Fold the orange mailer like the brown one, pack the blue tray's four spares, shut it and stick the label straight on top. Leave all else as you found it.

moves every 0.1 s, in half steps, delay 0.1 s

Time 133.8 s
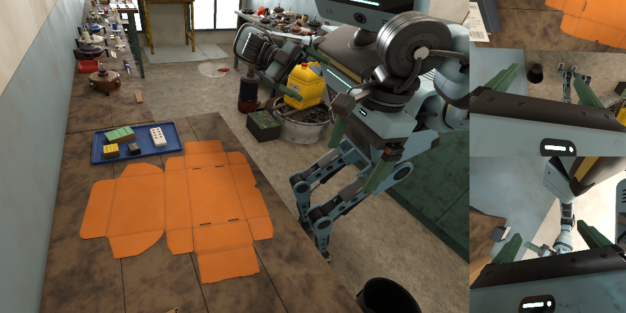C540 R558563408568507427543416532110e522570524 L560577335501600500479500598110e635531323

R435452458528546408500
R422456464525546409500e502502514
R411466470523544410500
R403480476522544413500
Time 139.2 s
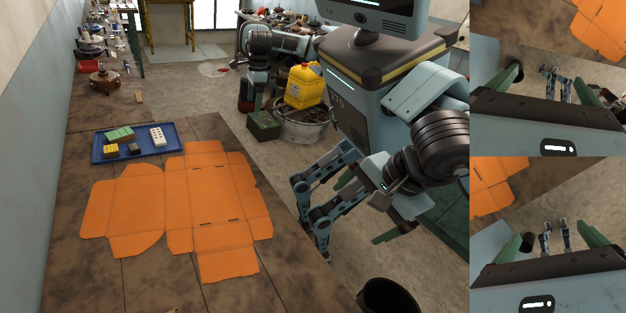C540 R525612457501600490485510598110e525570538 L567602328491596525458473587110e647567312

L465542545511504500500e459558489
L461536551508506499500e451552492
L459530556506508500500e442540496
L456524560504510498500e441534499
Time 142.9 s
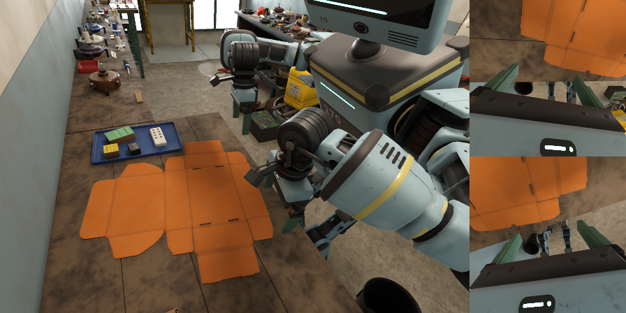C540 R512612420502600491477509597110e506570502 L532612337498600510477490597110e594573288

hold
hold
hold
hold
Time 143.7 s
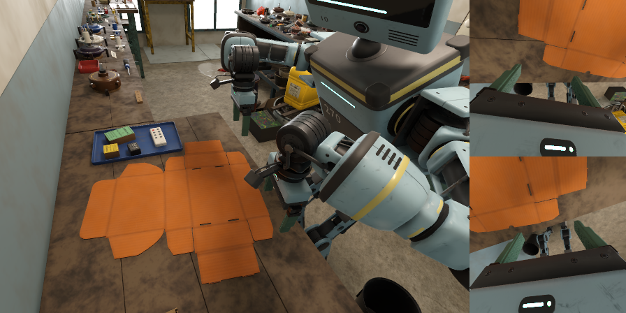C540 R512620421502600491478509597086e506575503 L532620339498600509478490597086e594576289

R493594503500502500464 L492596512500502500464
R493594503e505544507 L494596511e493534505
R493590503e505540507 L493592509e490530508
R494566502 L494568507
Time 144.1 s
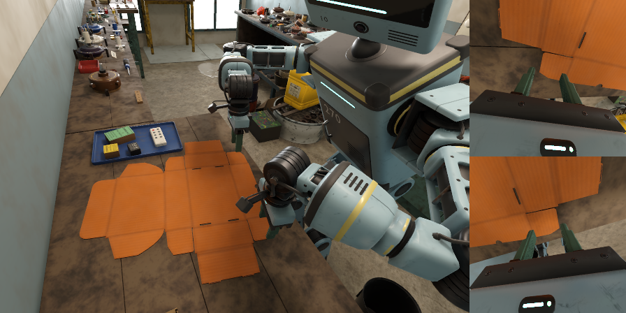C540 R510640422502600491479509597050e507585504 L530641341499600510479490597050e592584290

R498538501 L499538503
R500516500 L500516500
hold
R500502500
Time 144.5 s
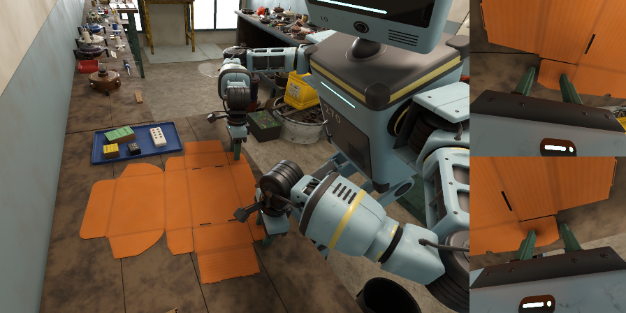C540 R510645422502600491479509597049e507588504 L530645342498600509479491597049e592586290

L502504499500500500500
hold
L501504502
R501506491 L499506509
R502508484 L497508514
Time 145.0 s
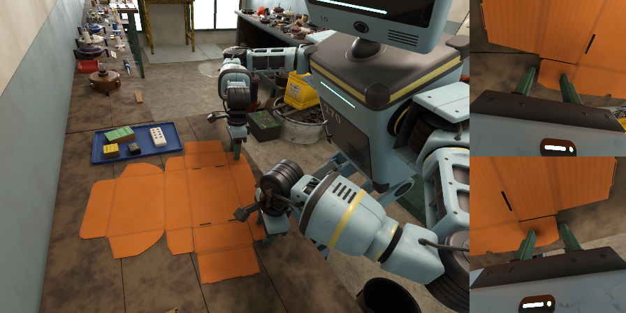C540 R510645422502600491479509597050e507588504 L530645342498600509479491597050e592586290

R504508483 L496508517
R503506486495500498500 L498506516504500500500
R502498488488500497500 L498498512512500502500
R502488490481500495500 L499488509519500505500
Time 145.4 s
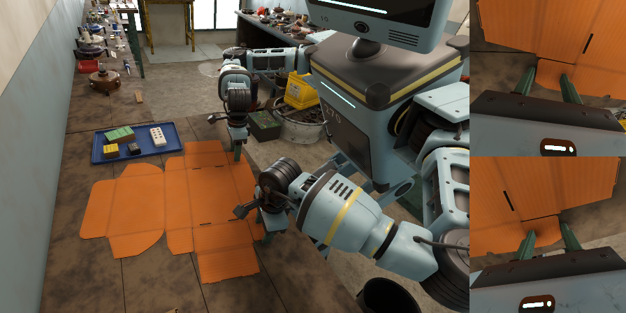C540 R510645421502600493479508597050e507588502 L529645343498600508478492597050e590586291

R501480493469500494500 L498480505529500507500
R503472492459500491500 L499472507539502510500
R504468490453498492500 L498468512546502511500
R505466485453498492500e527514565 L498466516548500510500
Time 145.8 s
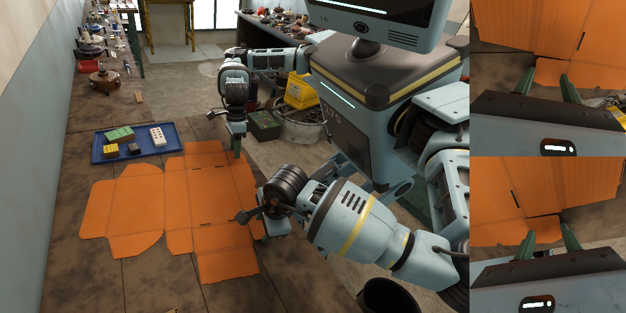C540 R510641420507595471480530593051e511591515 L529641343493595529480470593051e600587287

R505466476462500492500e519508544 L495466524540500507500
R508468466472500495500 L493468535528502505500
R511470454483498496500 L492474547
R515478442492498497500 L488482559507502501500
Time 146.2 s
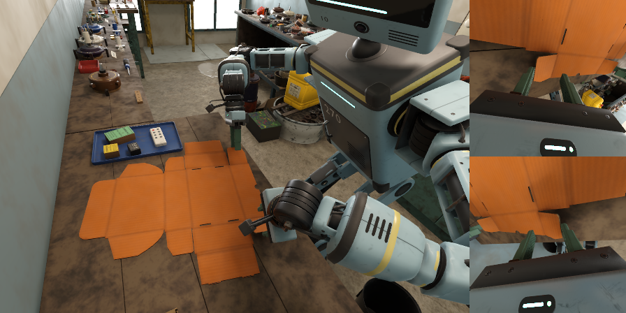C540 R510633418510587452482549585051e513590520 L529633346489587548481451585051e604586286

R516492430497498497500 L486494571504502500500e458502513
R516510426497498499500 L484510576504502500500e458504513
R516532426 L484532576
R515554433 L486554569
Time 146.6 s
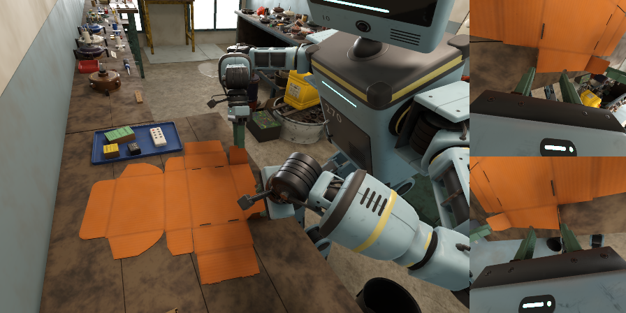C540 R513626407509588453481548585048e508588508 L526626356488588546481452586048e595584289

R512574445 L489574557
R487492501497500499497 L491490489503500501500
R484434524495500504500
hold
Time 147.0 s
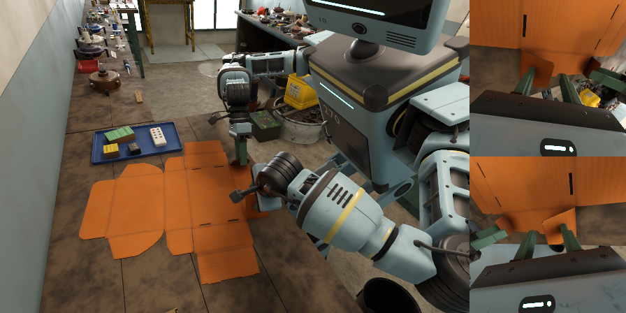C540 R512626402510587452481549585046e507588506 L523627360488587547482451585050e593585289

hold
R497500497
hold
hold
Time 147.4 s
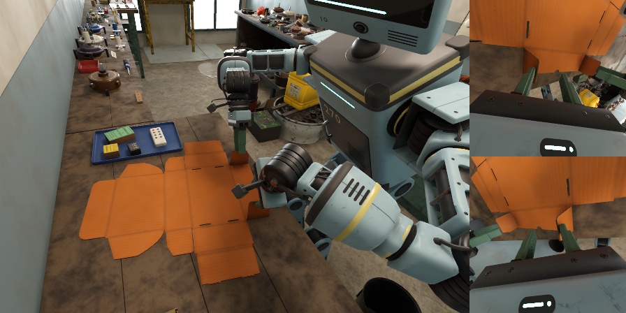C540 R513626403510587451481549585046e508589506 L524626360488587548482451585050e594585290

hold
hold
hold
R502510504499500498504 L502510495502500499500
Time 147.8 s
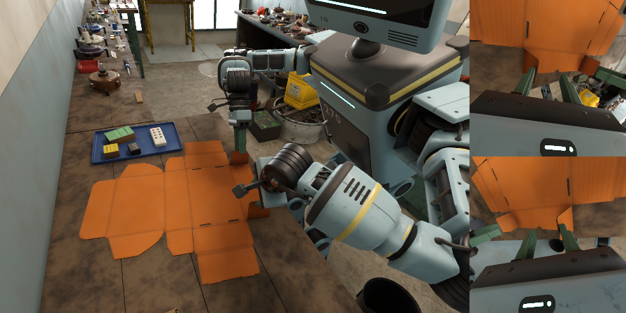C540 R513626403510587451481550585046e508589506 L524626360488587548482451585050e594585289

R502518506 L505516491503500497500
R503516503501502497500 L506514493
hold
hold
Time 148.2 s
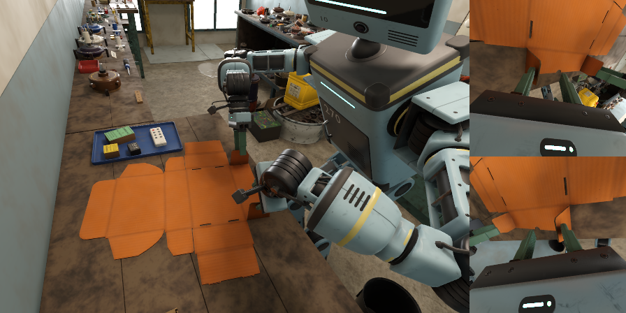C540 R513628403511587451482550585050e508590507 L525628359489587549481450585050e595586289

hold
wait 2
R504514483498498501500 L497516519
R508530468e497512473 L496532536
R509540464e498516468 L496540541
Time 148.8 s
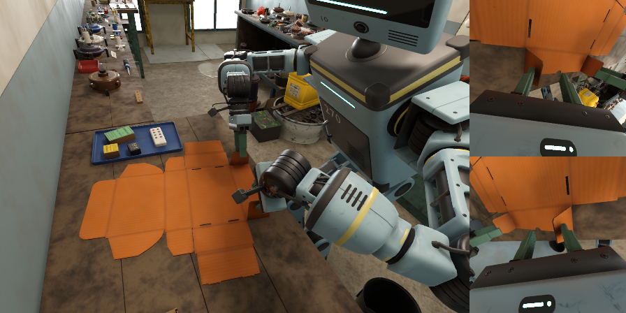C540 R514631400511587451481550584050e508592504 L525632363490587549481450585050e593587290

R506538469e499518472 L494538533
R506538478e500520480 L497538523
R503532486 L497532512
R501520493 L498520505
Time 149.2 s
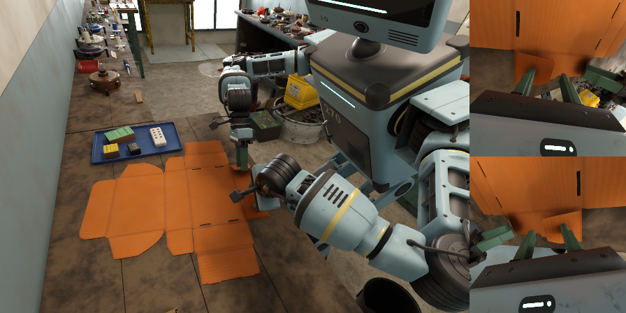C540 R515638395511587451481550584050e508594500 L524638368489587549481450585049e590590292

hold
hold
hold
R497454508507500501500 L501456491491500499500e494468496
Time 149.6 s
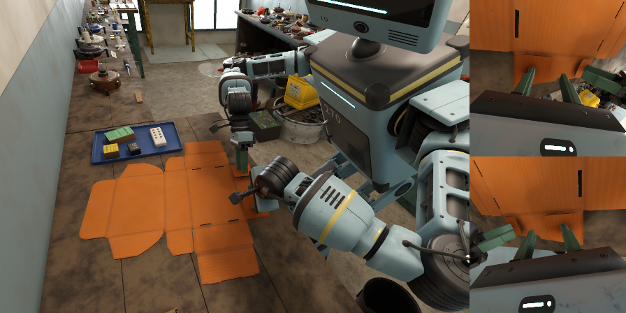C540 R516640395511586451481550584050e508596499 L524640368489587549481450584049e590591293

R489412520517500504500 L499412477483500496500
R473402539524500505500 L491400454476500495500
R457426557530500505500 L482426432471500493500
R436464568528500505500 L469464411472500495500
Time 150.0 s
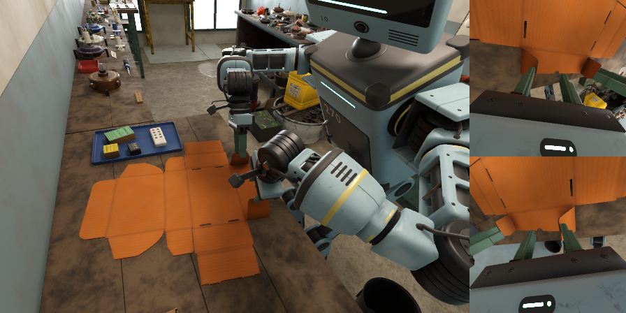C540 R512624401508592463480538590050e506586498 L523624361492593537480462590050e587583292

R423504574524500505500e503478527 L462502399476500495500
R417528576519500505500e506492534 L458528394481500495500
R415534577517500504500e507494536 L456536395481500495500
R420542577517500504500 L459544398481500497500
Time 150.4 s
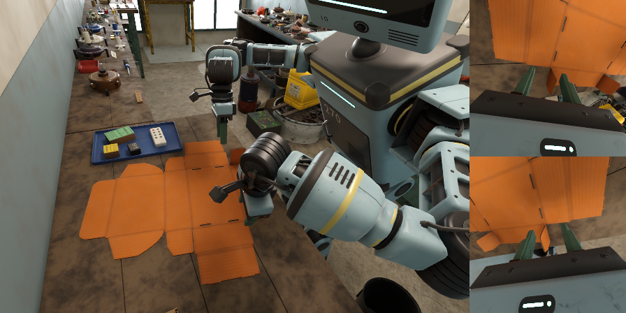C540 R493626419505598480479520596050e506579505 L513626337496598519479481596050e585579293

R427550574517500504500 L465550402484500498500e493508505
R443568570512500503500 L478568412488500498500e501514502
R461580558508500503500 L489580427491500499500e504524500
R481570536 L496572458e503526501
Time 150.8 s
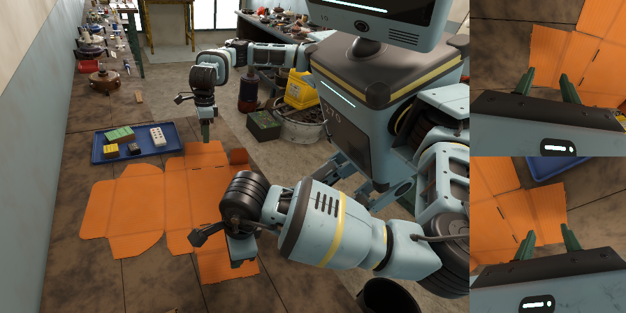C540 R480640434503599489478511597050e508583511 L508639318498599510479489597050e584582294

R493544509 L497546488e501518502
R501522491 L497524508e497510503
R505512485 L497512514e491502504
R504510483 L497508514
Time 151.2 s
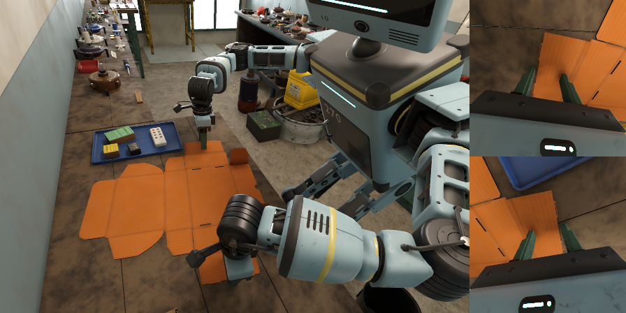C540 R479645435502600491479510597051e509585511 L508645317497600509478490597050e584584294

L497508512
R505508485 L498508510
hold
hold
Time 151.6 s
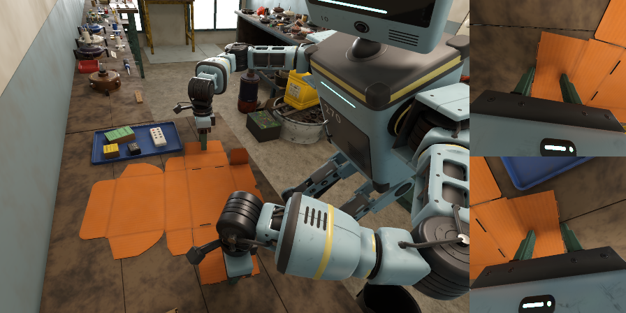C540 R480645434501600492479508597051e508585509 L508645318498600508478492597050e583584294

hold
R505506485 L498506510
R506504482 L497504512
L498502512
R505502485
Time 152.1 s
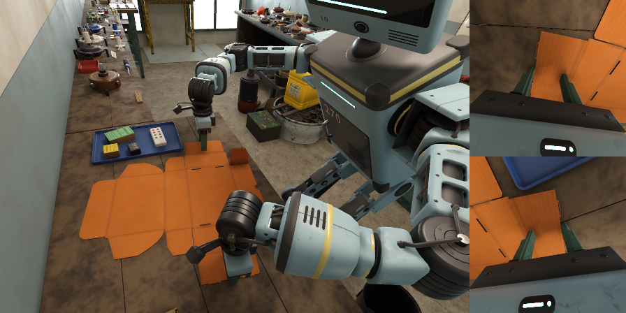C540 R480645434501600493479508597052e508585509 L508645318498600508478492597051e583584294

R503496488488500497500 L498496510512502502500
R504488490479500496500 L498488510519502503500
R504480490469498494500 L498480510531500506500
R504472490459498491500 L498472512541500509500
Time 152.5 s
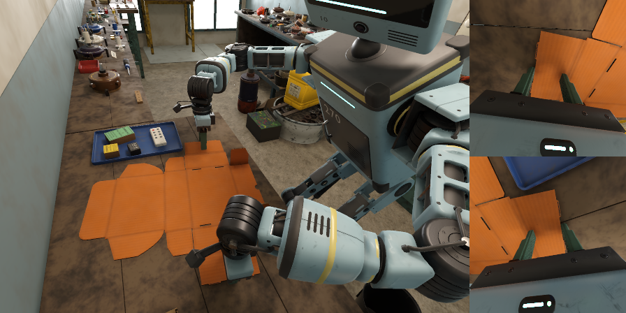C540 R480644434504598482479519596051e510587514 L508643318496598518479481596051e585585293

R505466487452500490500 L498468512546502511500
R505462485450500491500 L497466514549502512500
R507460480457498490500 L495462519543502510500
R506462474466498492500 L494462526534502508500
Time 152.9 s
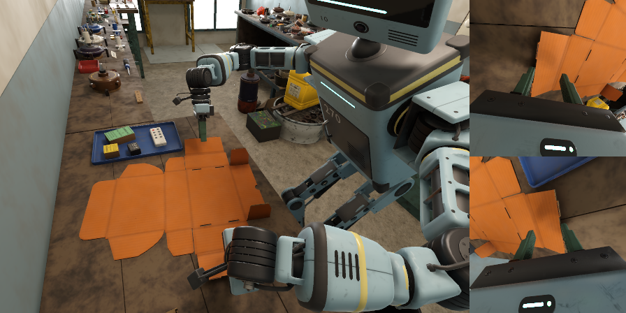C540 R480636433510588453481548586052e515590524 L508636318489588547481452586051e590587291

R509472466 L492474534517500504500
R505484472497500499500 L494486526502498499500
R504488483 L496490517
hold
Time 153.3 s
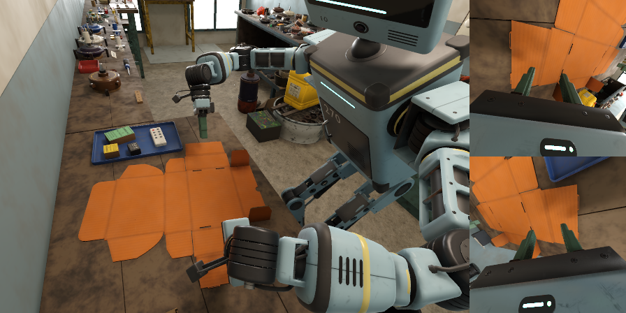C540 R481632427512584448482554582050e514590522 L506632324489585552482447583050e590587292

hold
hold
R499512513526502504500 L503512475474502496500
R499526529550504511500e479464465 L506526452450502491500e482472503
R497542529563502515500e474464448 L507542449440502486500
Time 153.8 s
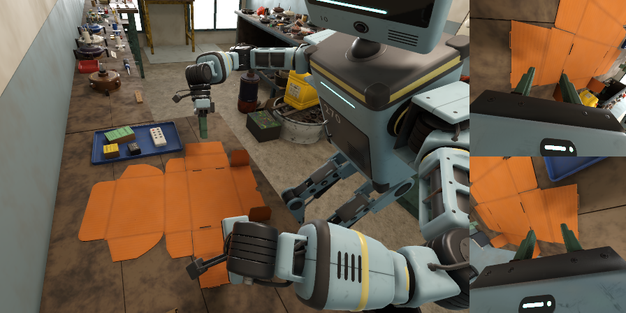C540 R481634429509590458481543588050e512587519 L507634321491591541481458589050e588584292

R498556527559502512500e474478439 L506554463443500487500
R497552514538500508500e485500454 L503550481462500492500
R499538503514500503500e495512478 L499538498
R502524490e497508488 L498524510
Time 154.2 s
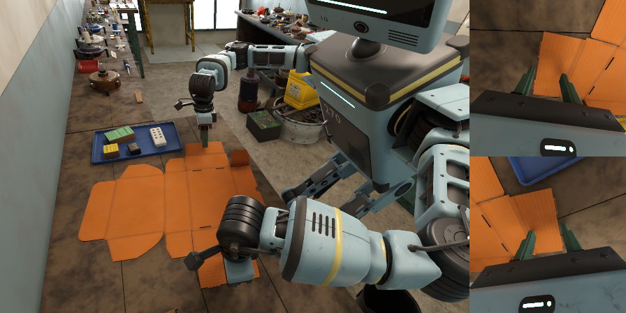C540 R481643434502599490480510597050e508585511 L508643314498599510480490597050e584583294

R505514485e496506486 L498514516
R504510479 L497508519
R506510478 L495508519
R505508481
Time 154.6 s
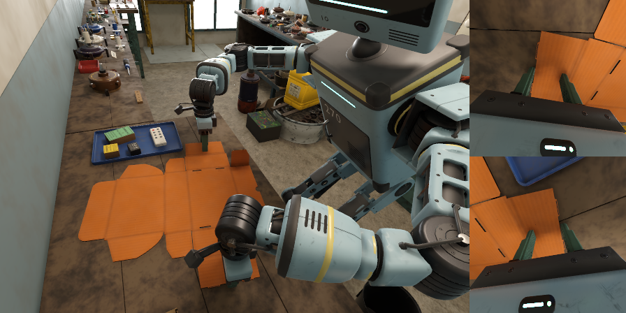C540 R481645432501600493481507598052e508585508 L507645316498600508480492598051e583584295

hold
hold
R505498485486498497500 L497498512512500503500
R503488488476498495500 L498488512521500504500
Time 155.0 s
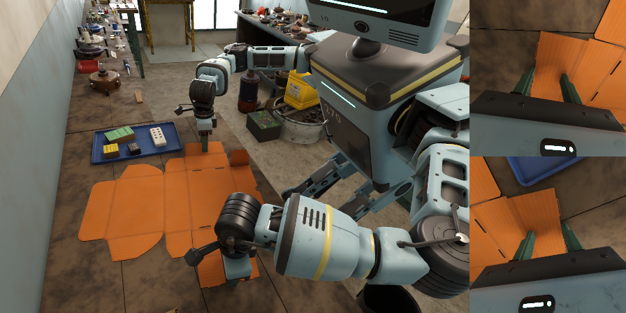C540 R481645432501600494481506598052e507585507 L507645316498600507479493598051e583584295

R503478488465498493500 L498478512534502508500
R502470490456498493500 L497470512543502510500
R505466487450500491500 L495468515548502510500
R506466482450500491500 L495466519548502510500
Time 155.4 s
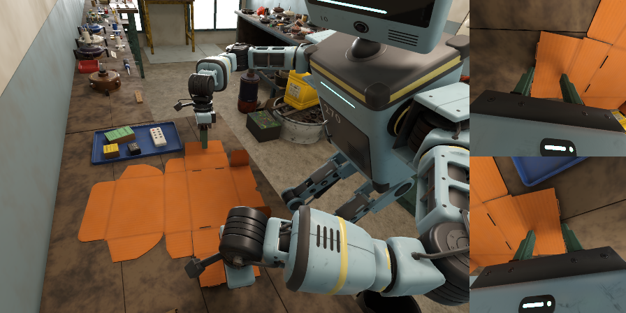C540 R481641432506596471481529594052e512588519 L507641316494595529480470593051e588586292

R506464474458498492500 L495466528542502508500
R508466466466498492500 L493468535534502508500
R510474461 L493478540
R509486459490500498500 L492490542509502501500
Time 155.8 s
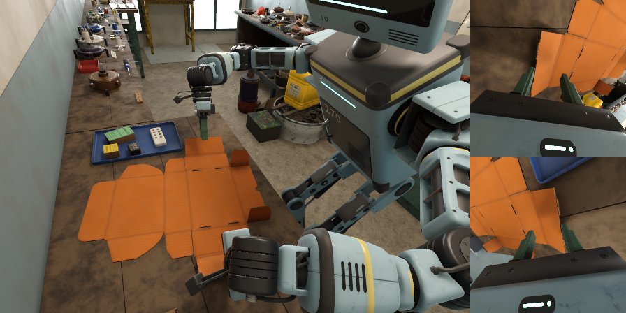C540 R481634431510587452483549585052e514590524 L507634317489587549482450585051e590586291

R509498464 L493502535
R507508471493498499500 L495512528
hold
hold
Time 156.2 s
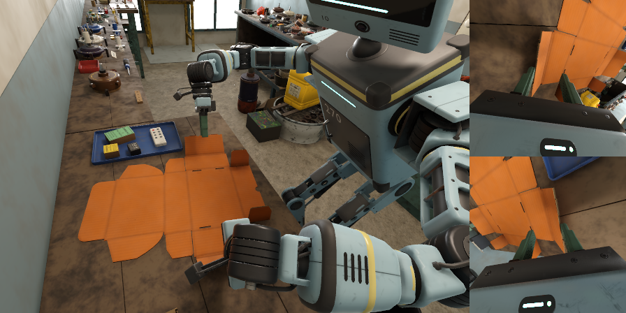C540 R482631428510587451483550585051e513589522 L506630320489587549482450585051e589585292

hold
hold
R506504474495498498500e496500491 L496506526506502500500
R508494466497498499500e491492484 L495496530504502498500
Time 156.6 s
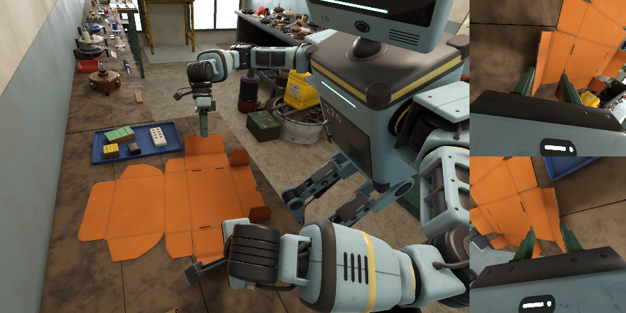C540 R482630428510587451483550585051e513588521 L506630320489587549482450585051e589585292

R509490459500498500500 L494492537499502498500
R508492458505500502500 L493494540495500498500e489490505
R508498462505500502500 L492496538495500498500e487488505
R504502474 L496500526
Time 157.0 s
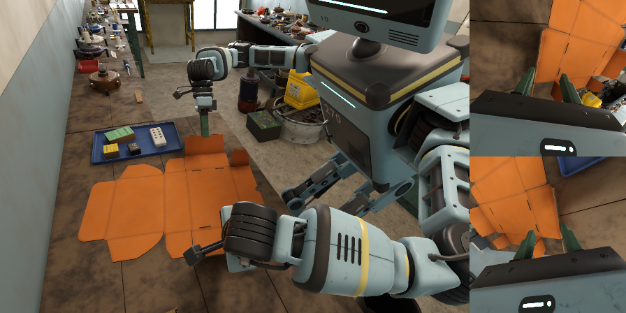C540 R483626421509589456482545587050e510584515 L505626326490589544482454587050e587582293

R497500514 L503500488
R489500550495500498500 L512498451506502500500
R487512562493500499500 L515510437507500501500
R489528557493500499500 L513528443507500501500
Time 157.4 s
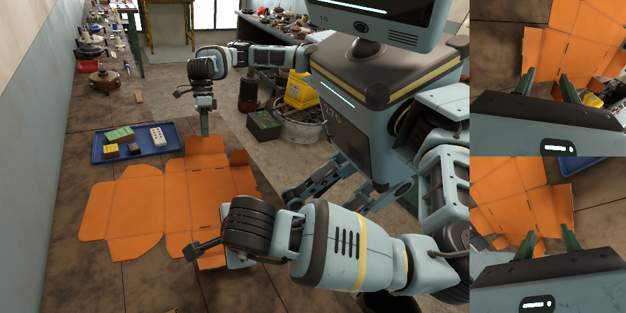C540 R482626427509589455483546587050e512586521 L506626321490589545482454587050e589583291

R492544538493500499500 L507546460
R494550522 L503550477504500500500
R498534510 L502534490503500501500
hold
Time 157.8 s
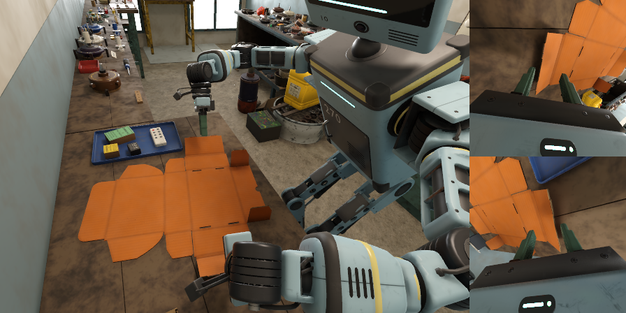C540 R480636434510587452483550585050e516590526 L508635314490587549482450585050e590587291

hold
hold
R504508483496500500500 L496508517504500500500
R508514466491498499500 L492514534507500501500
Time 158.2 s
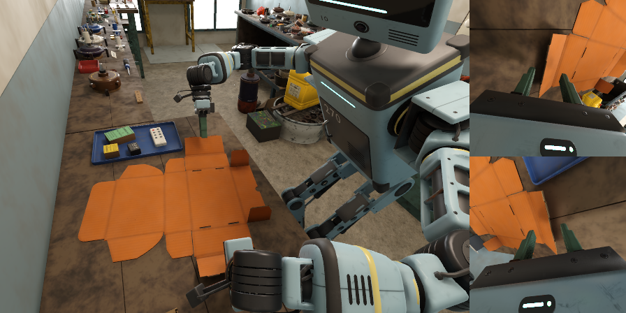C540 R480636434510587451483550585050e516591526 L508636314490587549482450585050e590587291

R507506465493498499500e493504483 L491506536507500501500e496502502
R506490469 L494490531503500501500
R508478466519500503500 L492476534481500497500
R509476459540500507500 L492476542461500490500
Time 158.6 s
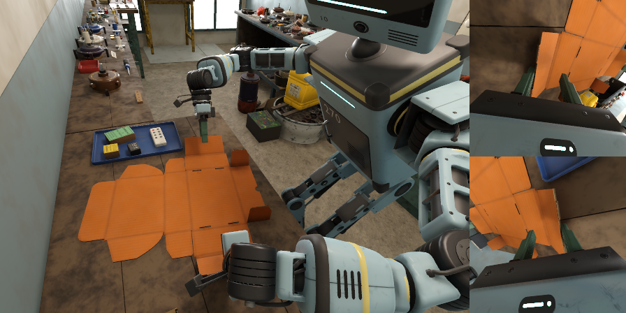C540 R482636427511585449483552584050e513590520 L506636321489585551482448584050e589586292

R508496453550500511500 L490496548450500489500
R507524456552502511500 L490526543448500489500
R506550467545502509500 L492550532456500493500
R503560481532500508500e489500429 L496560517469500494500
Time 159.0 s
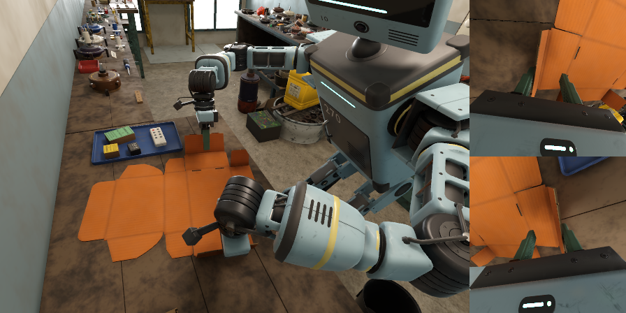C540 R484637417504598482480518596050e506584498 L504637330496598517480482596050e579583297

R502544490517500504500 L498544510483500496500
R502516490505500502500 L498516510
R503494492 L499494509
R503480492 L499480509e494486502
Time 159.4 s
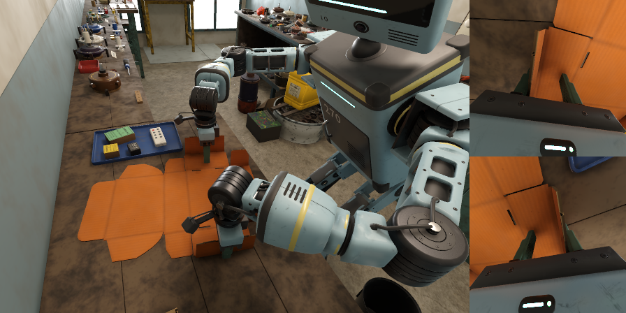C540 R484644415502600493480507598051e505584493 L504644332498600507479493598050e576584299

R504462483 L496462517e493478503
R506450474 L495450528e487474505
R510448461 L493448540
R510452452 L491452550
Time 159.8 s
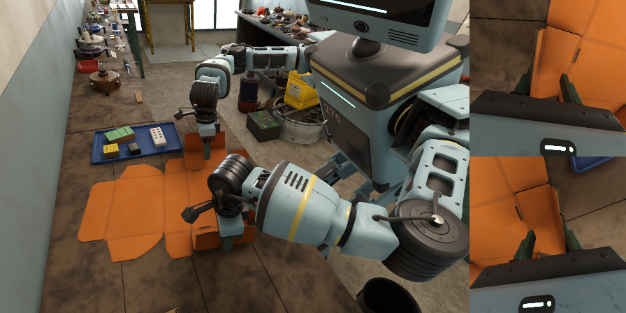C540 R485636412501600494480506598051e504580489 L503636335498600506479494598051e574579300

R512462445 L488464555
R511476448 L491476550
R506488469 L494488531
R503494488
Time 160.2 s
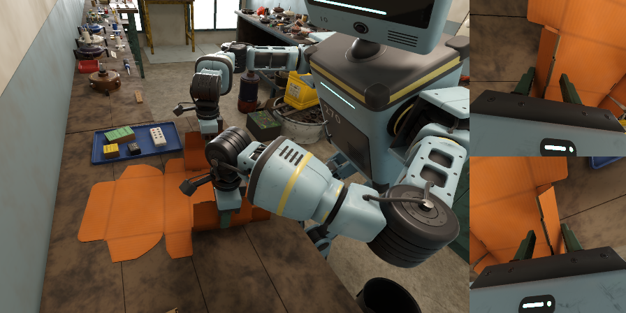C540 R487629402501600494480506598050e504577481 L501629345498600506480494598050e569577304

hold
L501500502
R498502505500500500515 L502500495502500499516
R488506540e499498539 L506504458
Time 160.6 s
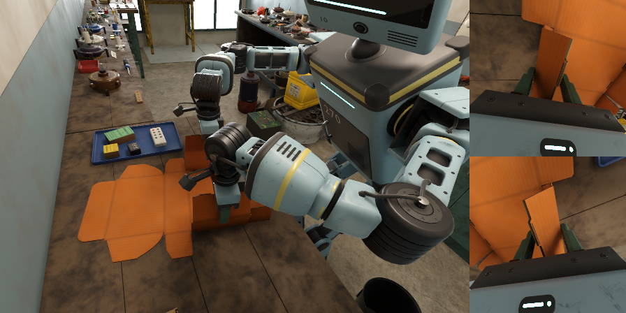C540 R487628402501600493480507598050e504577481 L501628346498600507480493598050e569577304

R476508577e500500572 L510508420
R463504587497500499500e502500582 L503506403501500502500
R451502575 L486500410503500501500
R432500540497500499500 L453498435
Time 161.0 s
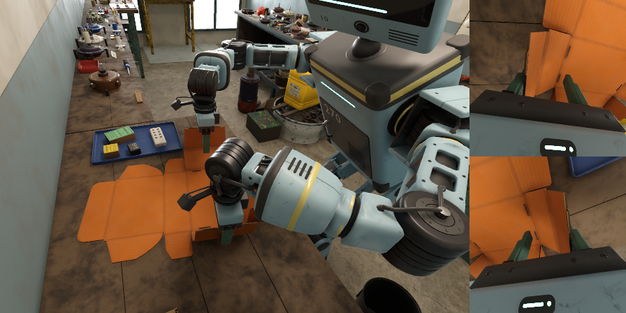C540 R481630417501600492480508598065e505577495 L502630330498600508480492598066e575578299

R415504503499500498485 L425502460500500500484
R413518474500500500500 L410518488500500500500
R423530456498500501500 L412532509
R449550450 L430552525e438514574
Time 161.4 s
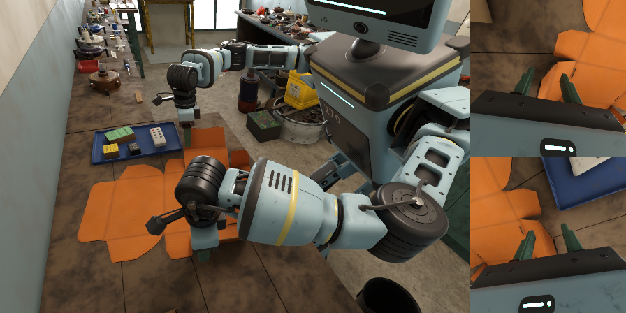C540 R464632417502600491480509598050e504579484 L486632323499600509479490597050e562579311

R471568451 L451568534
R487562469 L475562523
R497544484 L490544513
R501524487 L497522512501500502500
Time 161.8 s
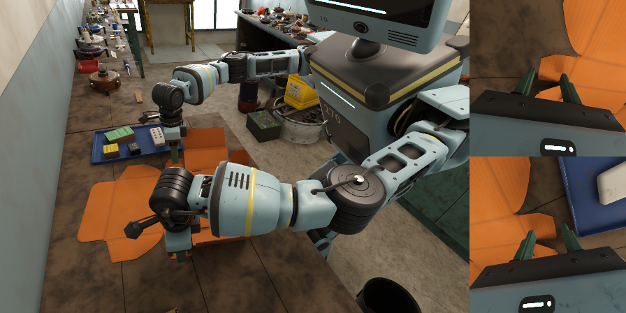C540 R458644409503600491480509597050e506585473 L478644328499600509479491597050e555584320

R506514482 L497512519
R505510481 L496506517
R506508478 L495506515
R506500482490500498500e498498505 L498498510507500501500
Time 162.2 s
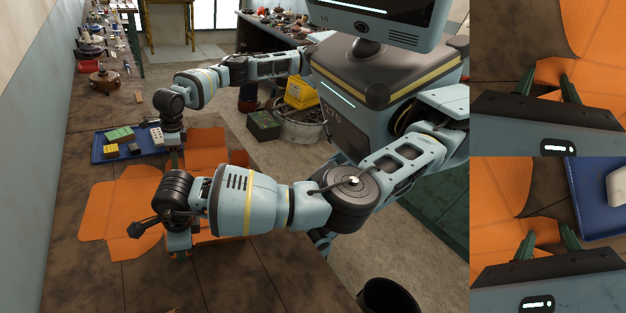C540 R458645407501600492480508598051e507585470 L477645330498600509480491597050e555584321

R503490488481500495500 L498488505517500504500
R504480490469498494500 L499478507531502506500
R505472491459498491500 L499472509540502507500
R506466489455500491500 L498468512543500510500
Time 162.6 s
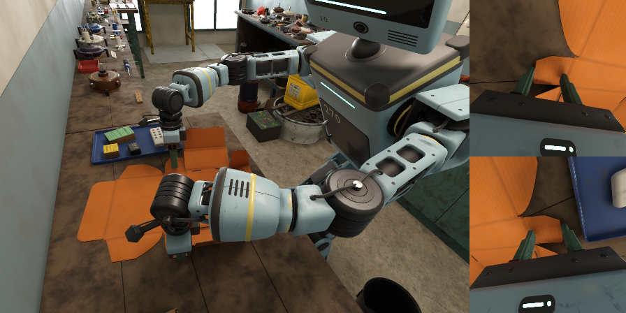C540 R458643407505598479480522596051e505586479 L477643330495597523480477595051e557585318

R505464487456500493500 L497464514543500510500
R507460480465500493500 L496462521535502507500
R509458470474498494500 L494460531526502504500
R511460459 L492462542
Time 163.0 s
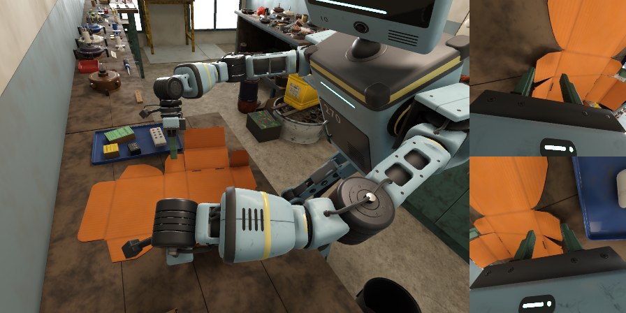C540 R459635405509588454483547587051e505589488 L477635331490588546482453586051e559585316

R513468449497500499500 L489470552504500500500
R516480439503500501500e499476451 L487482562497502499500e491486510
R513492444504498500500 L489492557495502498500
R503498488 L497496512499502498500
